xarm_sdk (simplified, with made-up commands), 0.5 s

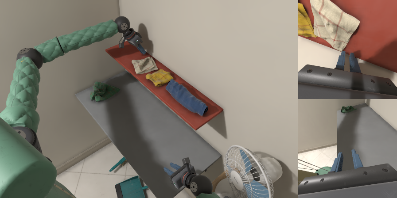R 581 36 155, -6 84 -53, 100 7 0, 28. L 839 640 366, 45 -29 -85, 7 96 -28, 15. Base. Camera 208 -330 1164, 39 57 -72, 82 -57 0
right.set_servo_cartesian([581.4, 36.4, 155.5, -179.6, -57.8, 93.5])
right.set_gripper_position(217)
left.set_servo_cartesian([839.2, 639.5, 366.2, -161.4, 26.5, -175.9])
left.set_gripper_position(114)
base.move(0.0, 0.0, 0.0)

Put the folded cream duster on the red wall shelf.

right.set_servo_cartesian([581.3, 36.7, 155.6, -179.6, -57.8, 93.6])
left.set_servo_cartesian([835.9, 640.4, 370.7, -164.1, 24.6, -177.2])
